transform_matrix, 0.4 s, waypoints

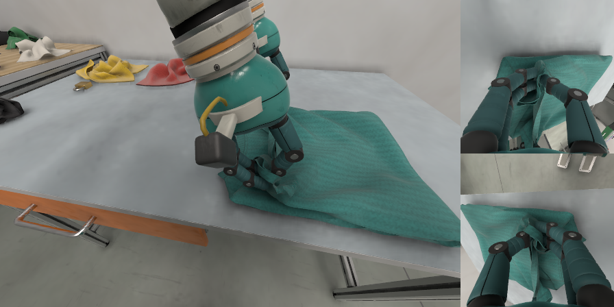R 319 46 222, 10 -37 -92, -26 89 -38, 0, tips 0 -9 145, 12 4 146, -12 5 146. L 538 105 227, 10 -38 -92, 26 -88 39, 0, tips 0 12 146, 12 -6 146, -12 -6 146. Base. Head 26 46. Camera 181 35 398, 63 30 -72, 43 -90 0
right matrix: -0.961 -0.257 0.099 0.319 -0.275 0.889 -0.367 0.046 0.006 -0.380 -0.925 0.222; gripper: 0.000; thumb: 0.000 -0.009 0.145; index: 0.012 0.004 0.146; middle: -0.012 0.005 0.146
left matrix: 0.960 0.260 0.104 0.538 0.279 -0.883 -0.377 0.105 -0.006 0.391 -0.920 0.227; gripper: 0.000; thumb: 0.000 0.012 0.146; index: 0.012 -0.006 0.146; middle: -0.012 -0.006 0.146
base: 0.000 0.000 0.000
head: 0.449 0.801

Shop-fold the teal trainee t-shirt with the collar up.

right matrix: -0.962 -0.255 0.102 0.317 -0.275 0.887 -0.371 0.050 0.004 -0.385 -0.923 0.217; thumb: 0.000 0.018 0.129; index: 0.012 -0.016 0.135; middle: -0.012 -0.015 0.135
left matrix: 0.958 0.265 0.110 0.538 0.287 -0.878 -0.382 0.110 -0.004 0.398 -0.918 0.222; thumb: 0.000 -0.016 0.129; index: 0.012 0.015 0.135; middle: -0.012 0.014 0.135
head: 0.447 0.800
